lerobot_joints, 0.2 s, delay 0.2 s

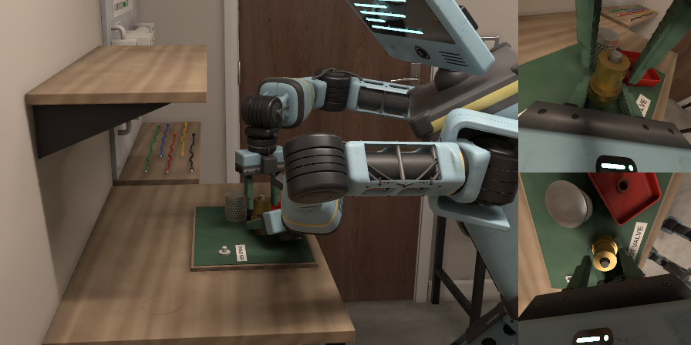R joints 129 5 -94 79 -81 88 126, 521 32 934, 0 0 -100, -81 -59 0, 50. L joints -49 146 50 125 -14 -44 -66, 521 32 884, 68 -63 -38, -68 -73 -1, 49. Torso joints 366. Base. Camera 248 1393 1423, 19 -94 -29, -98 -20 0
{"right_j1.pos": 128.5, "right_j2.pos": 5.4, "right_j3.pos": -93.9, "right_j4.pos": 78.6, "right_j5.pos": -81.0, "right_j6.pos": 88.5, "right_j7.pos": 126.5, "right_grip.pos": 46, "left_j1.pos": -49.0, "left_j2.pos": 145.9, "left_j3.pos": 50.2, "left_j4.pos": 125.4, "left_j5.pos": -13.6, "left_j6.pos": -44.3, "left_j7.pos": -65.9, "left_grip.pos": 45, "t1.pos": 366.0, "forward.pos": 0.0, "left.pos": 0.0, "turn_left.pos": 0.0}

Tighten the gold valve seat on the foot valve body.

{"right_j1.pos": 126.8, "right_j2.pos": 5.4, "right_j3.pos": -91.5, "right_j4.pos": 78.5, "right_j5.pos": -83.0, "right_j6.pos": 90.4, "right_j7.pos": 75.5, "right_grip.pos": 46, "left_j1.pos": -49.0, "left_j2.pos": 145.9, "left_j3.pos": 50.2, "left_j4.pos": 125.4, "left_j5.pos": -13.6, "left_j6.pos": -44.3, "left_j7.pos": -65.9, "left_grip.pos": 36, "t1.pos": 366.0, "forward.pos": 0.0, "left.pos": -0.2, "turn_left.pos": 0.0}
